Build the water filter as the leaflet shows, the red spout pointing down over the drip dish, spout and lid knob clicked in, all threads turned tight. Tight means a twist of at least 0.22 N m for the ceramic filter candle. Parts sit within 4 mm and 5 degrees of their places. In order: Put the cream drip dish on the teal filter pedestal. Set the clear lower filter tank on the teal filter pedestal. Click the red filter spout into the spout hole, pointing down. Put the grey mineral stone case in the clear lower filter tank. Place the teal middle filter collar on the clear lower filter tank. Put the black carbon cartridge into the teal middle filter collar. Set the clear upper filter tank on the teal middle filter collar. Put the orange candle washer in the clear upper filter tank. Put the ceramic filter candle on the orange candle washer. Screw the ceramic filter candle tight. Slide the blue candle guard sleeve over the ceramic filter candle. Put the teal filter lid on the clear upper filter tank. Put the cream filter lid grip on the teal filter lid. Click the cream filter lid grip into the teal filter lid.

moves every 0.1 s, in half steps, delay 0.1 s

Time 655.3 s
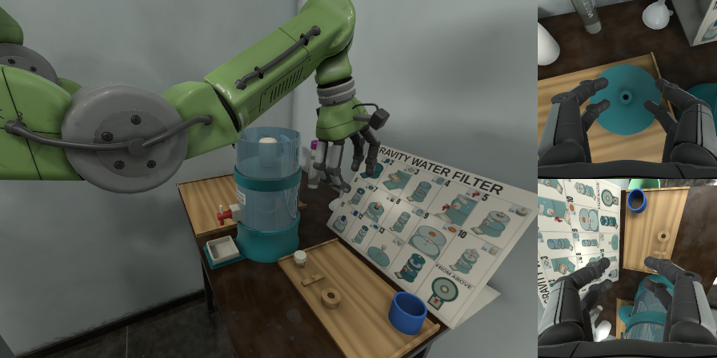C525 R540550357532594508421531447049t518468647i518532646m482532646r482468647e462516309 L500593453558581510518500402061t519544647i518467647m482467647r482533647e406533395

R533550465486468488500t500490500 Lt500489500
R531550465485466489500i500506500 Lt500497499i500506499m500506499r500494499
R529548466485468489500 Lt500489497i500519495m500519495r500481495
R528546469484468487500 Lt500496500i500499500m500499500r500500501
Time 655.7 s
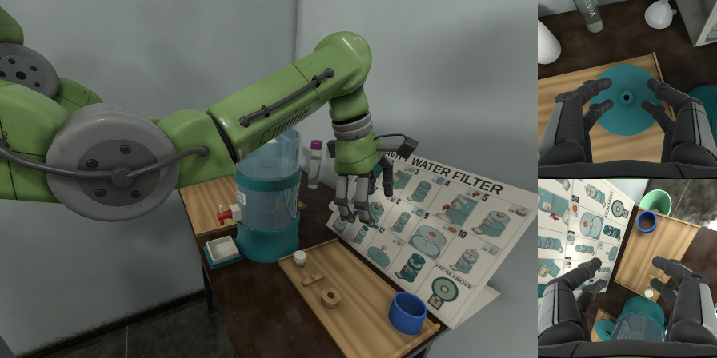C525 R548561350538592506440530426071t518456647i518543647m482543647r482457647e461521305 L500593454558581511519500402046t518534646i518472646m482472646r482528646e407532395

R527546471482468488500 Lt500490499i500508498m500508498r500492498
R526546470482468488500 Lt500501501i500490502m500490502r500509502
R526546470483468490500
R525546470483468490500
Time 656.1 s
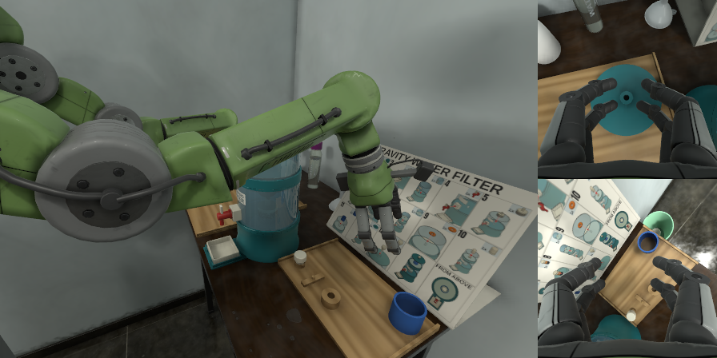C525 R554571343544590505462523410071t518456647i518543647m482544646r482457647e460525303 L500593453558581511519500402036t518527646i518475646m482475646r482524646e407532395

R525544472484468487500
R527544471484468487500
R526546470483470490500
R525546470483470490500
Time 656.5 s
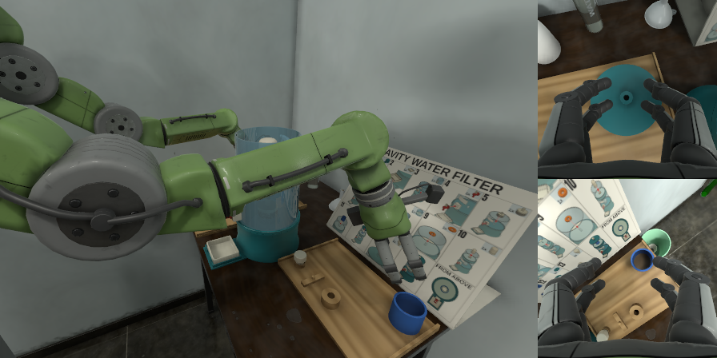C525 R561581337550587505486513402071t518456647i518543647m482544646r482457647e460528301 L500593453558581511519500402044t518530646i518470646m482470646r482529647e407532395

R522542474485472489500
R519532477487476490500
R515524483491482493500
R508516488494488496500
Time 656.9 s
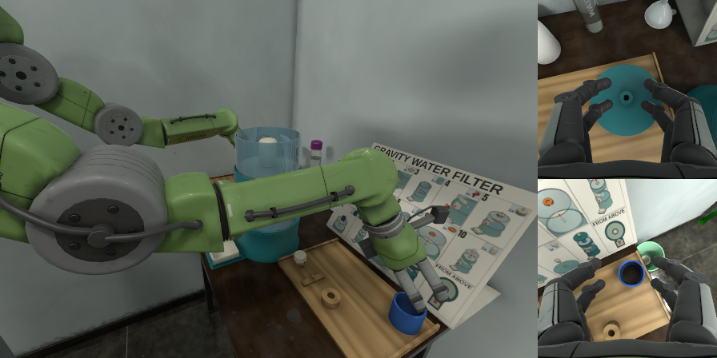C525 R566590332554584506506502400071t518456647i518543647m482544646r482457647e460531300 L500593453558581511519500402044t518530646i518470646m482470646r482529647e407532395

R503508492497494497500
hold
hold
hold
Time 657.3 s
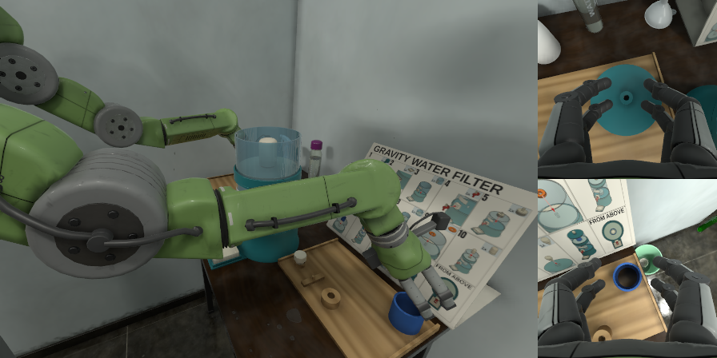C525 R567592331556583506511500401071t518456647i518543647m482544646r482457647e461531299 L500593453558581511519500402044t518530646i518470646m482470646r482529647e407532395

hold
hold
L498498501
hold
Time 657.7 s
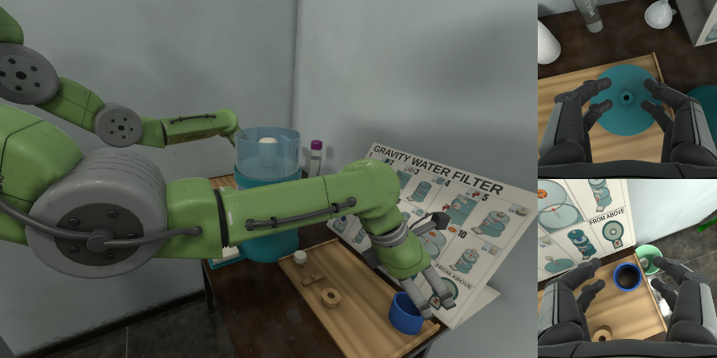C525 R567592331556583506511500401071t518456647i518543647m482544646r482457647e460531299 L500593453558581511519500402044t518530646i518470646m482470646r482529647e407532395

hold
hold
R502510499
R504522500
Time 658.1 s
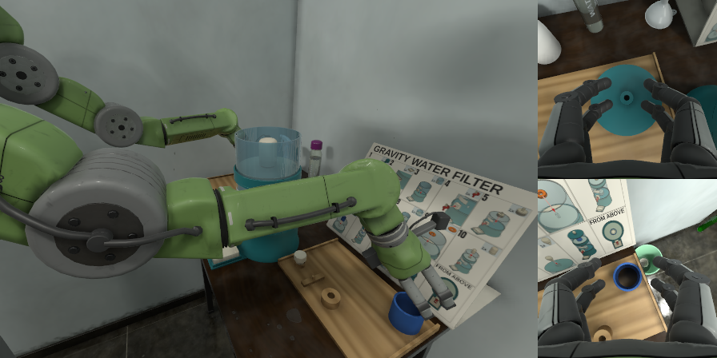C525 R567592331556583506511500401071t518456647i518543647m482544646r482457647e460531299 L500593454558581511519500402044t518530646i518470646m482470646r482529647e407532395

R510538502500498500500
R512548502
R509538501
R504520498
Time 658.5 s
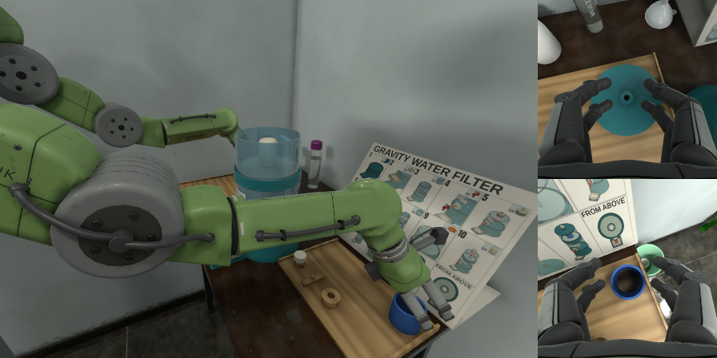C525 R570601332555583506511500401071t518456647i518543647m482544646r482457647e464533300 L500593454558581511519500402044t518530646i518470646m482470646r482529647e407532395

R499508498
R497502499
hold
hold
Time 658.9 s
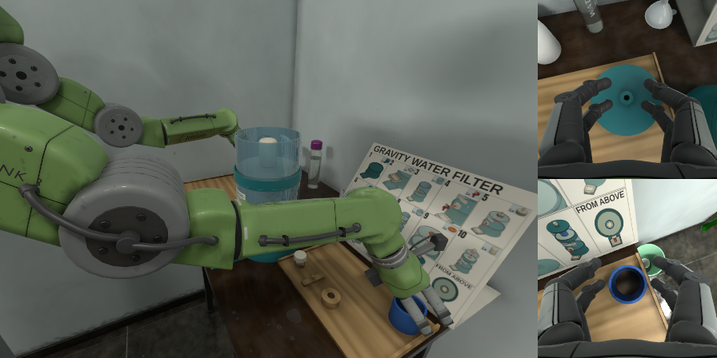C525 R570603332555583506511500401071t518456647i518543647m482544646r482457647e465533301 L500593454558581511519500402044t518530646i518470646m482470646r482529647e407532395

Rt500503500i500497500m500497500r500503500
Rt500508500i500492500m500491500r500508500
R500500500t500504500i500497500m500497500r500503500
Rt500512498i500483497m500483497r500517497
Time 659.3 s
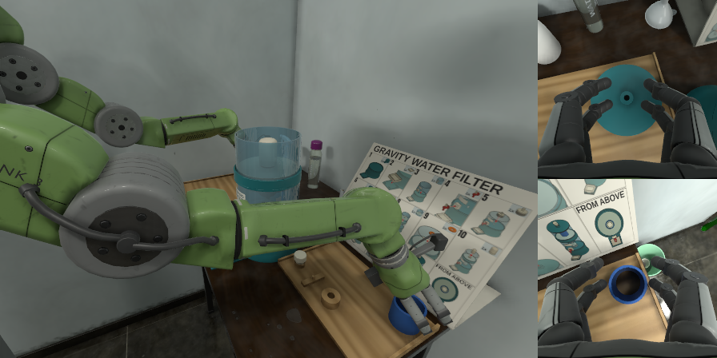C525 R570603332555583506511500401062t518461647i518539647m482539647r482461647e465533301 L500593454558581511519500402044t518530646i518470646m482470646r482529647e407532395

R497498499t500502500i500498500m500498500r500502500
Rt500504500i500496500m500496500r500504500
Rt500514497i500481496m500478495r500523495
Rt500529490i500460484m500458484r500542483
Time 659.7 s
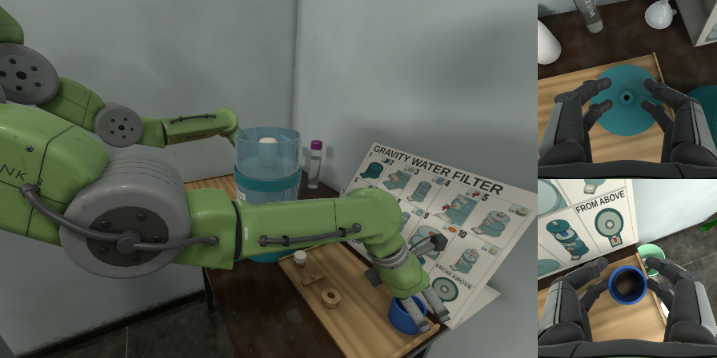C525 R570603332555583506511500401049t518467646i518532646m482535646r482465647e465533301 L500593454558581511519500402044t518530646i518470646m482470646r482529647e407532395

Rt500529489i500459481m500454480r500547479
Rt500487504i500518505m500498501r500501500
hold
hold
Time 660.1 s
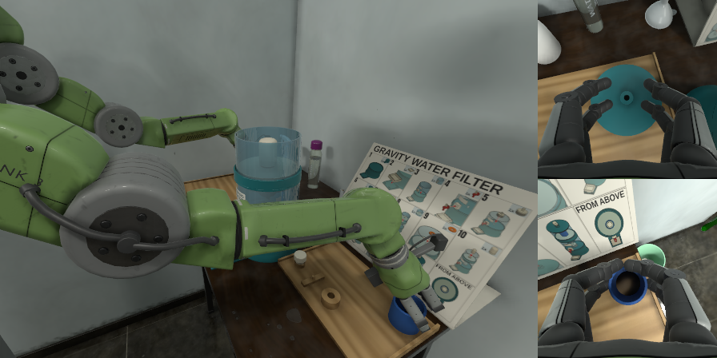C525 R570603332555583506511500401015t518481644i518512641m482534647r482466646e465533301 L500593454558581511519500402044t518530646i518470646m482470646r482529647e407532395

Rt500493501m500496500r500503500
R497496499
R497490499m500495499r500504500
R498474501r500505500
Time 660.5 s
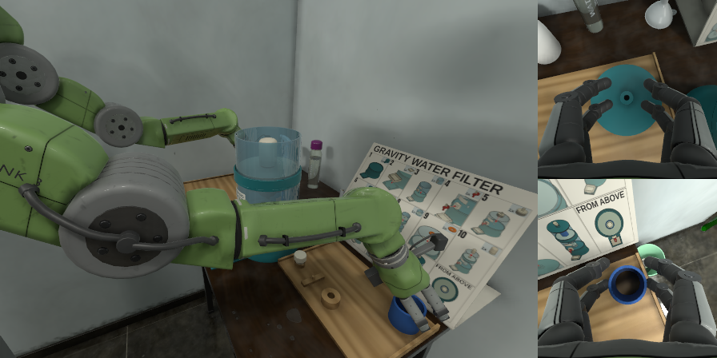C525 R570603332555583506511500401047t518468646i518531646m482535647r482465647e465533301 L500593454558581511519500402044t518530646i518470646m482470646r482529647e407532395

R495456504m500494499e496486502
R488432512r500506499e490480502 Le503500501
R481414521
R473404529m500494499r500507499
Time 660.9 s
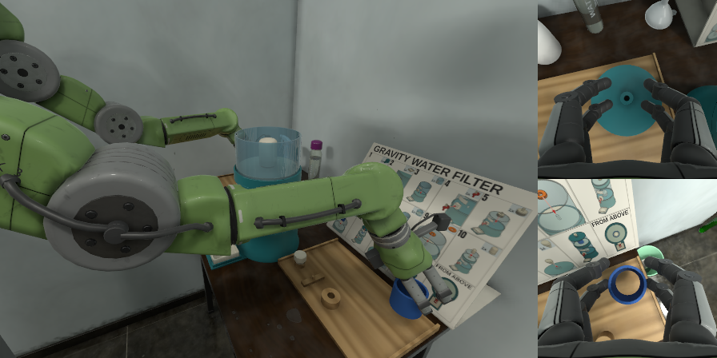C525 R569591333556583507511500401048t518468646i518532646m482534647r482465647e463530300 L500593454558581511519500402044t518530646i518470646m482470646r482529647e407532395

R472396531m500493499r500507499
R469396535r500508499
R467396535m500492499
R463400537r500509499
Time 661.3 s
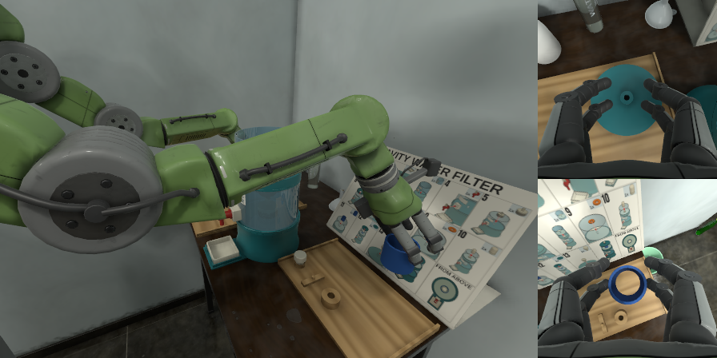C525 R562570340556583507511500401048t518468646i518532646m482534647r482466647e459526301 L500593454558581511519500402044t518530646i518470646m482470646r482529647e407533395

R460404540
R456408544m500491499 L497498499
R451412549r500509498
R446416553r500510498
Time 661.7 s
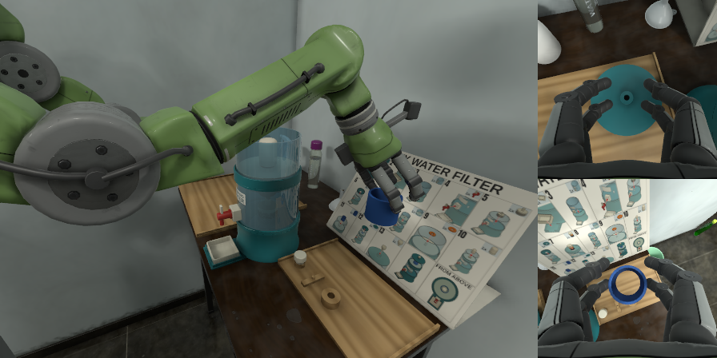C525 R554549349556583507511500401048t518468646i518532646m482534647r482466647e457521303 L500593454558581511519500402044t518530646i518470646m482470646r482529647e407533395

R442420554m500490498
R439422556r500510498
R438424558m500489498e503476533
R436426559r500511498e506480541
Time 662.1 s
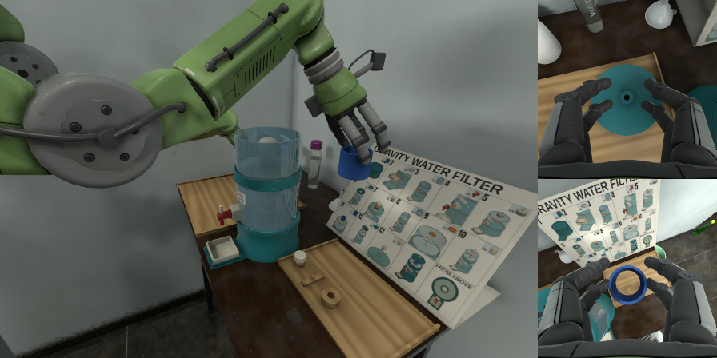C525 R541532361556583506511500401048t518468646i518532646m482534647r482466647e456514307 L500593454558581511519500402044t518530646i518470646m482470646r482529647e407533395

R436428559m500489498e506480545
R435440562m500488498e501476545
R431456563r500512497e497480545
R427474565e489484541
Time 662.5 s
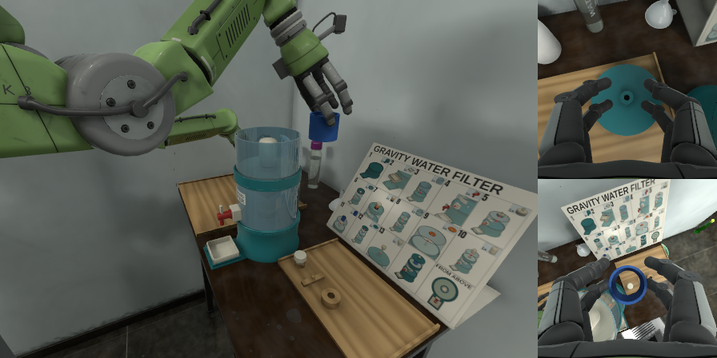C525 R527519374556583506511500401048t518468646i518532646m482534647r482466647e456510316 L500593454558581511519500402044t518530646i518470646m482470646r482529647e407533395

R424492566m500487497e483490537
R420508568
R420522568r500513497
R432534556m500487497
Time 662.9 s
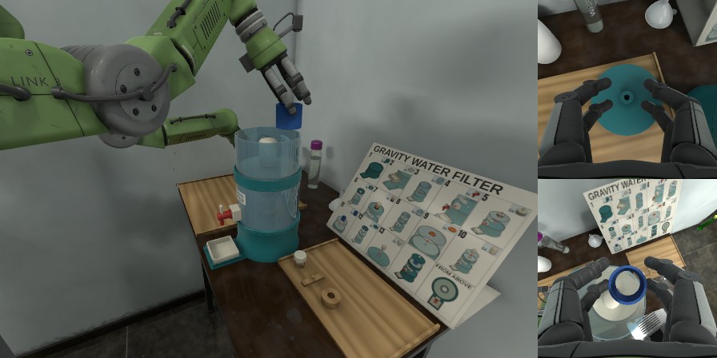C525 R510518389556583506511500401048t518468646i518532646m482533647r482466646e452508324 L500593454558581511519500402044t518530646i518470646m482470646r482529647e407533395

R448538541
R472524520m500486497r500514497
R490506506
R499498498
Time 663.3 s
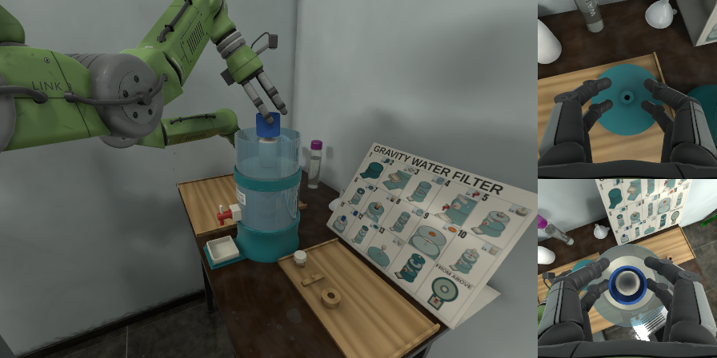C525 R501524397556583506511500401048t518468646i518532646m482533646r482466646e448510328 L500593454558581511519500402044t518530646i518470646m482470646r482529647e407533395

Rm500485497r500515497
hold
Rr500516498
hold
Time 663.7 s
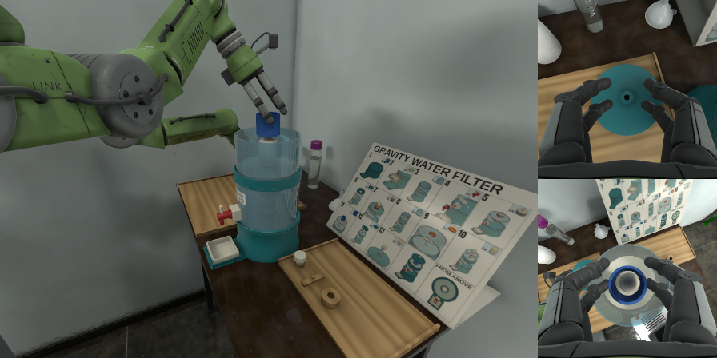C525 R501524397555583506511500401048t518468646i518532646m482533646r482466646e448510328 L500593454558581511519500402044t518530646i518470646m482470646r482529647e407533395

R500500496m500484497
hold
Rr500517496
hold
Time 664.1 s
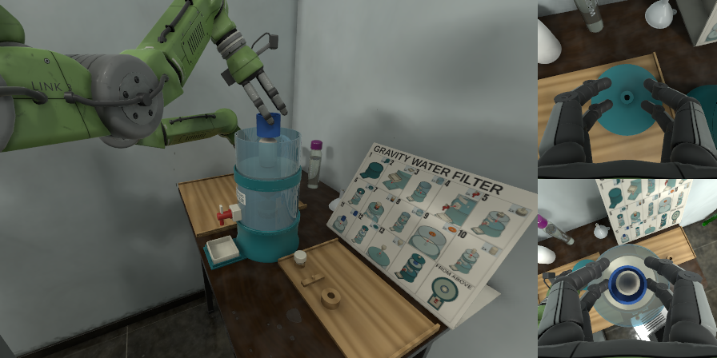C525 R501525397555583506511500401048t518468646i518532646m482533647r482466647e449510328 L500593454558581511519500402044t518530646i518470646m482470646r482529647e407533395

Rm500483497
Rr500517496 L499502498
L502510499
R498500496m500482497r500518496 L506524500
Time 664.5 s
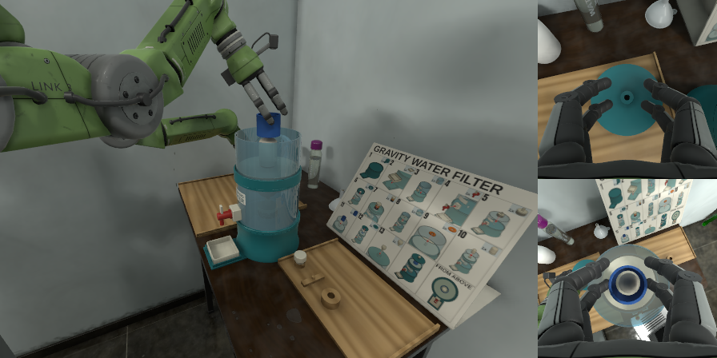C525 R501525397555583506511500401048t518468646i518532646m482534647r482467647e449510328 L500594454558581511519500402044t518530646i518470646m482470646r482529647e407533395

R498502496 L511540500
R500508496 L510552498
R500518496m500481496 L511552500
R498526496 L509540501
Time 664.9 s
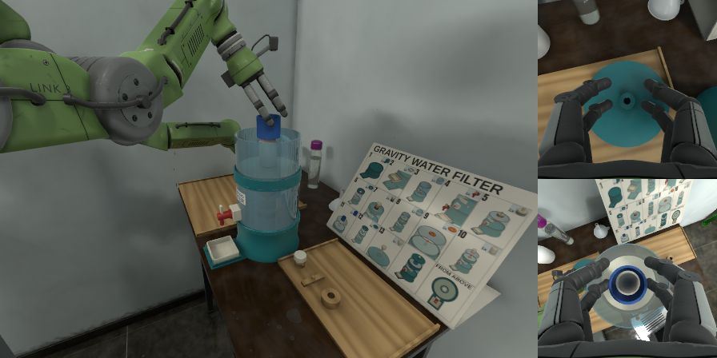C525 R501526397555583507511500401048t518468646i518532646m482534647r482467647e448510327 L502603454558581511519500402044t518530646i518470646m482470646r482529647e410532397

R498530496 L506522498
R498532496r500519495 L501508497501498502500t500496500i500505500m500505500r500495500
R498534496m500480495 L499502498
R498532496 L498502496500500500500t500496500r500495500
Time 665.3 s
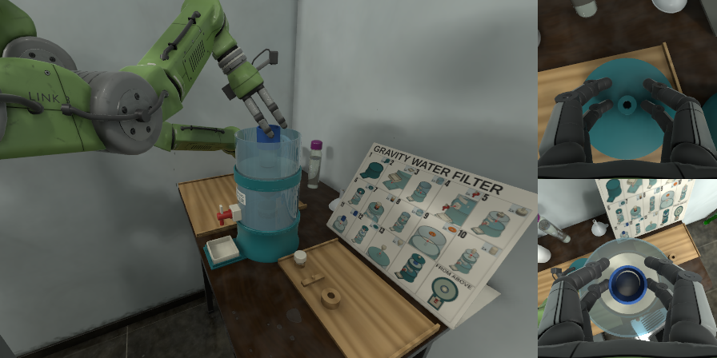C525 R501533397555583506511500401048t518468646i518532646m482534647r482467647e448514326 L503608455557581512520500402039t518528646i518472646m482472646r482528647e413530399

R499532498 Lt500496500i500504500m500504500r500495500
R499534498 L497504499t500496500i500504500m500504500r500495500
R500532500m500479495 Lt500496500i500504500m500505500r500495500
R499526498t500505500i500495500m500494499r500506499 Lt500496500i500504500r500495500
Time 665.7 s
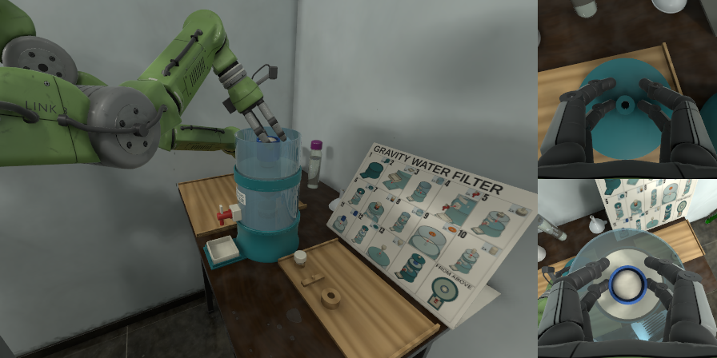C525 R501540396555583506511500401048t518468646i518532646m482533647r482467647e448518324 L503608455558581512520500402029t518523646i518477646m482476646r482523646e413530399

R499520498m500498499r500502499 Lt500496500i500504500m500505500r500495500
R499512498t500493500i500507500m500503499r500497499 Lt500496500i500504500m500499500r500495500
Rt500485500i500515500m500509499r500491499 Lt500496500i500504500m500499500r500499500
Rm500510500r500490500 Lt500496500i500504500r500501500
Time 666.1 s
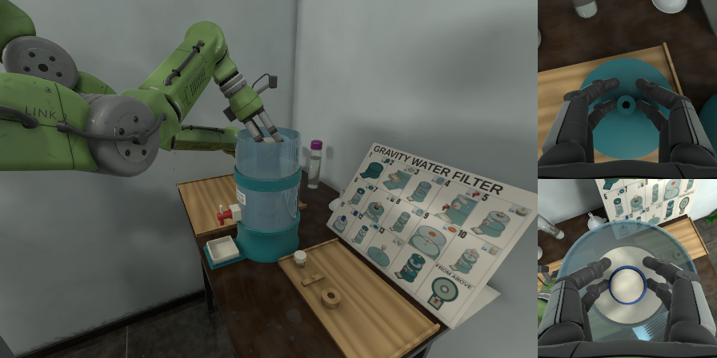C525 R501544396555583506511500401049t518467647i518532646m482536646r482464646e447520323 L503608455558581512520500402020t518517646i518482646m482476647r482520647e413530399

Ri500508500m500507500r500493500 Lt500496500i500504500
Rm500502500r500498500 Lt500496500i500504500r500501500
Lt500496500i500504500
Lt500496500i500504500
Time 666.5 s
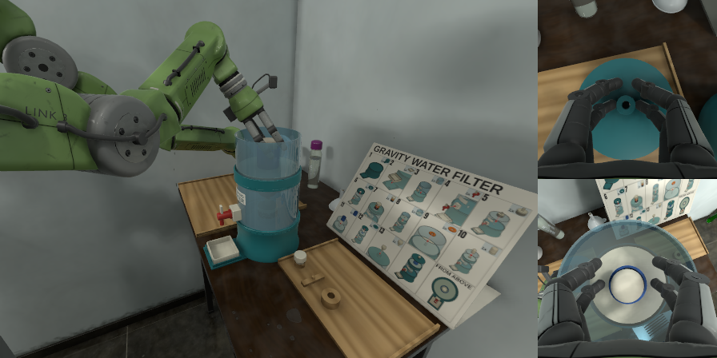C525 R501544397555583506511500401070t518457646i518543647m482544646r482456646e447520323 L503608455557581512520500402010t519512646i518486646m482477646r482520646e413530399

Lt500496500i500504500
Lt500496500i500504500
Lt500496500i500504500
Lt500496500i500505500
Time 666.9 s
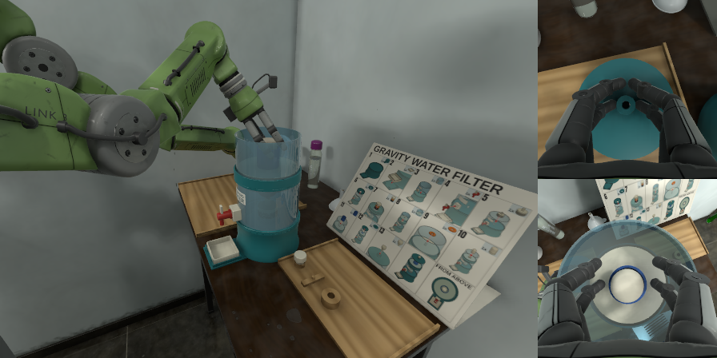C525 R501544397555583506511500401070t518457646i518543647m482543646r482457646e447520323 L503608455557581512520500402001t519507646i518491646m482477646r482520646e413530399

Li500505500
R499494498 L498500496t500492496i500513494m500514496r500487496
R501486497 L498494496t500487492i500520488m500522492r500479492
R506468498500502500500 L498478496t500494496i500510494m500511497r500490497
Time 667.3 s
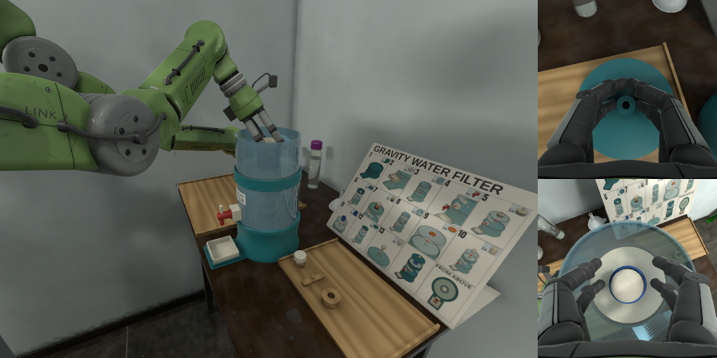C525 R501543397555583506511500401070t518457646i518543647m482543646r482457646e447520323 L503608454557581512520500402000t519505646i518494647m482478646r482519646e413530399

R511444495 L497454497t500500499i500502498m500503499r500497499
R521432489502506506500 L493430494i500501499
R534436477506514515500 L489408489
R545450468508520520500 L488394486
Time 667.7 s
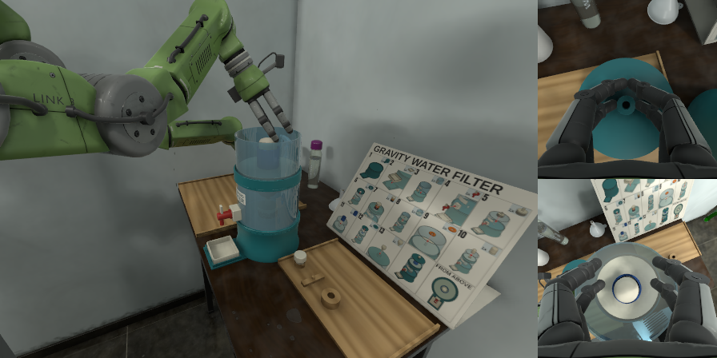C525 R505532395553585505508502400070t518457646i518543647m482543646r482457646e449515326 L502597454557581512520500402000t519506646i518493646m482478646r482519646e410532397

R556462462512524523500 L487388484m500504499
R561482453514524524500t500506500i500494500m500494500r500506500 L489386483
R562504446519520525500t500511500i500489500m500489500r500512500 L491386484i500503499
R559528443521518524500t500512500i500488500m500488500r500512500 L491386484
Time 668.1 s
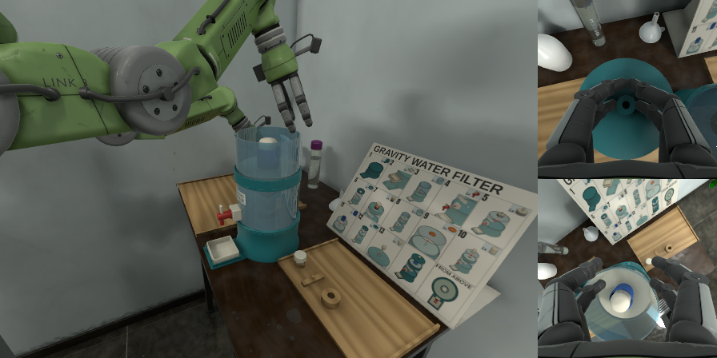C525 R517527387538592506490511401064t518460646i518540647m482541646r482460646e458508326 L500573451558581512520500402000t519506646i518493646m482478646r482519646e406531393

R552550442521518524500t500504500i500494500m500493500r500506500 L489386483
R537568448518520523500t500518495i500474493m500474493r500526493 L487384484
R518584460512524523500t500503500i500497500m500497500r500503500 L484386483
R505596470507526521500t500513497i500482495m500483496r500517496 L484390483t500497500i500503499
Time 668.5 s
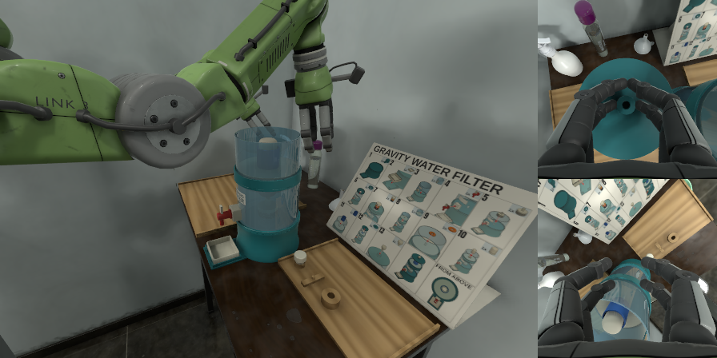C525 R527539376522596515473521406029t518476644i518521644m482521644r482479644e465514319 L497549447558581512520500402000t519506646i518493646m482478646r482519646e406526393

R494604476502528521500t500494502i500510503m500509503r500491503 L483398485
R491608478501530523500m500508502r500492502 L486408488
R490608480503530523500i500511503e501524493 L487424490t500498499e514472514
R491608478502530521500 L492444490
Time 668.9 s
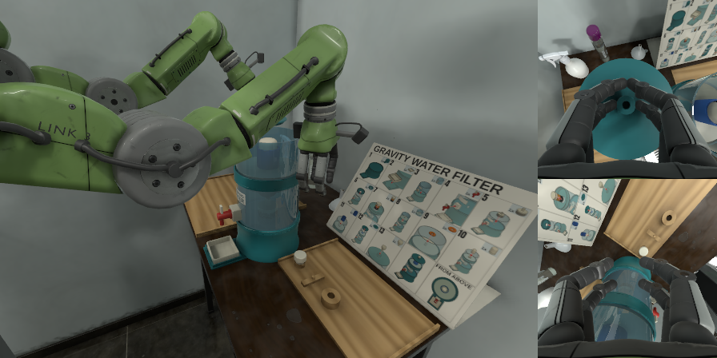C525 R526562371508599513450516415038t518473646i518526646m482526646r482474646e466524315 L494529445558581512520500402000t519506646i518492646m482478646r482519646e407518394

R491610478502530521500 L493462494
R491606478502530521500 L496480495
R490596480502528521500 L497490497
R491582484502524516500
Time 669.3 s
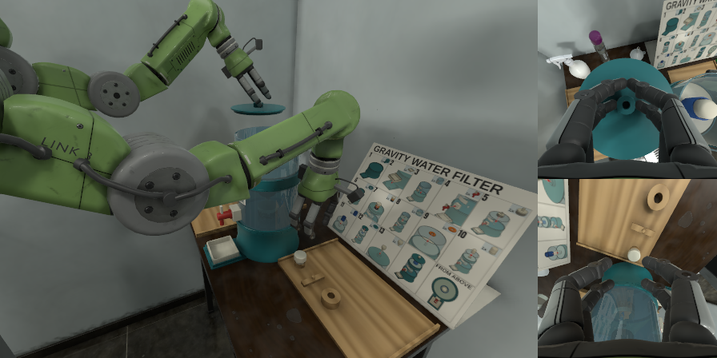C525 R524586367494599514430506429041t518472646i518528647m482529646r482471646e466530312 L493522444557581512520500402000t519506646i518493646m482478646r482519646e409515395

R495564487501518513500
R495540489501512508500
R495520493502506504500
R498508496
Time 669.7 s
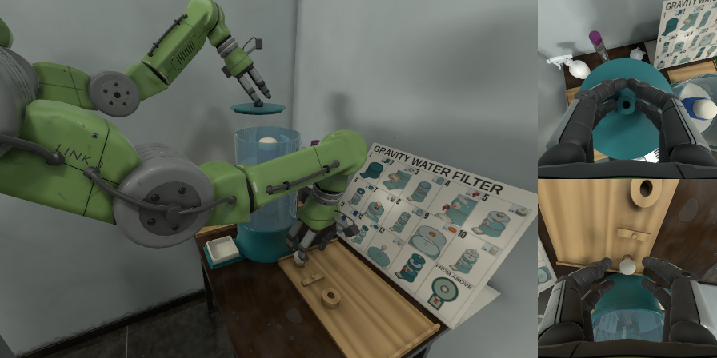C525 R523598365487598516422500438041t518472646i518528647m482529646r482471646e467533311 L493522444557581511520500402000t519506646i518493646m482478646r482519646e409515395

hold
R497498499500500500500
hold
hold
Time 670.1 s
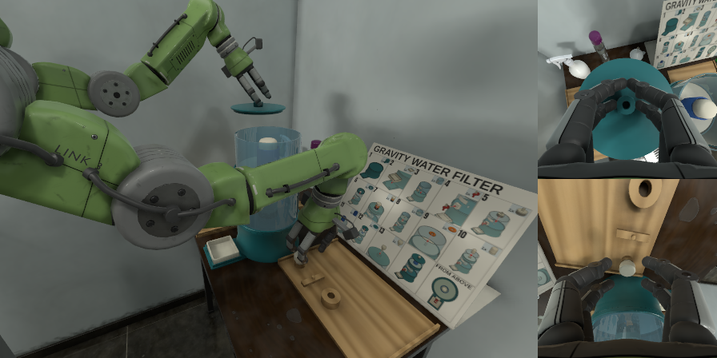C525 R523599365487598516421500438041t518472646i518528647m482529646r482471646e467533310 L493522444557581511520500402000t519506646i518493646m482478646r482519646e409515395

hold
hold
hold
R498498501
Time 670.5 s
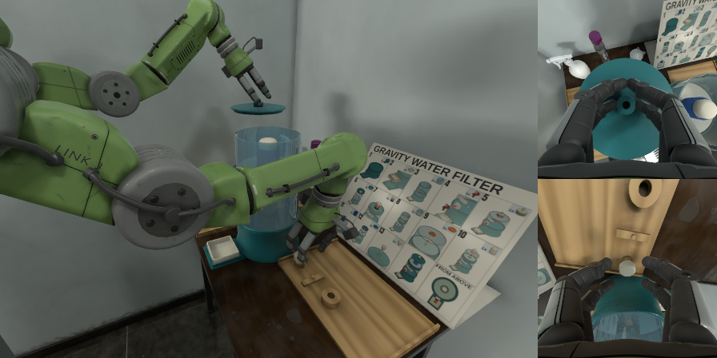C525 R523599365487598516422500438041t518472646i518528647m482529646r482471646e467533310 L493522444557581511520500402000t519506646i518493646m482478646r482519646e409515395

hold
hold
hold
hold
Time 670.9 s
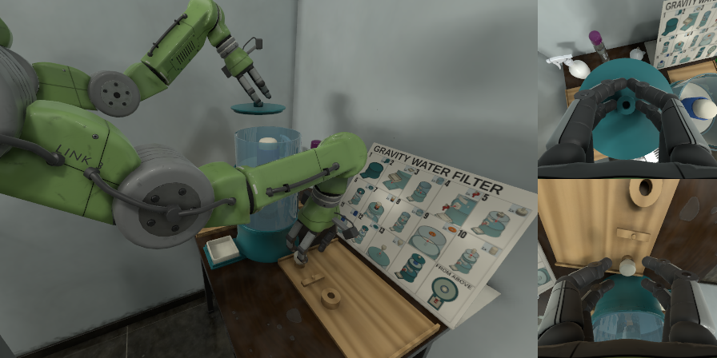C525 R522599365487598516422500438041t518472646i518528647m482529646r482471646e467533310 L493522444557581511520500402000t519506646i518493646m482478646r482519646e409515395

hold
hold
hold
hold
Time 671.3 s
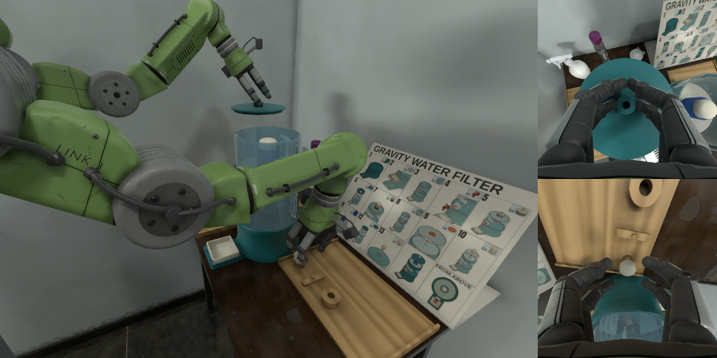C525 R522599365487598516422500438041t518472646i518528647m482529646r482471646e467533310 L493522444557581511520500402000t519506646i518493646m482478646r482519646e409515395

hold
hold
hold
hold
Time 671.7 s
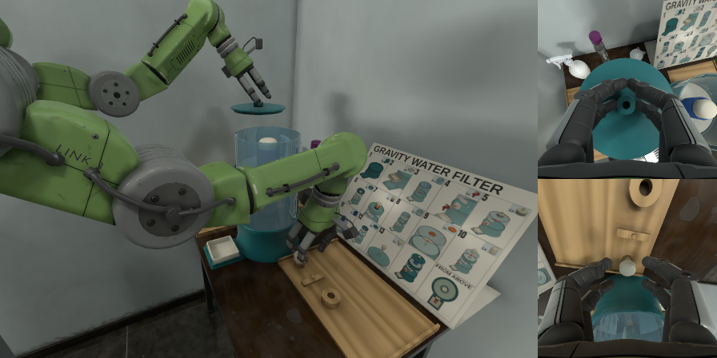C525 R522599365487598516422500438041t518472646i518528647m482529646r482471646e467533310 L493522444557581511520500402000t519506646i518493646m482478646r482519646e409515395

hold
hold
hold
hold
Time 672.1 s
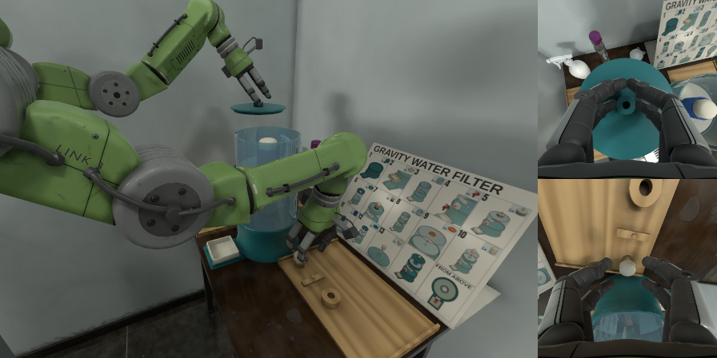C525 R522599365487598516422500438041t518472646i518528647m482529646r482471646e467533310 L493522444557581511520500402000t519506646i518493646m482478646r482519646e409515395

hold
hold
hold
hold
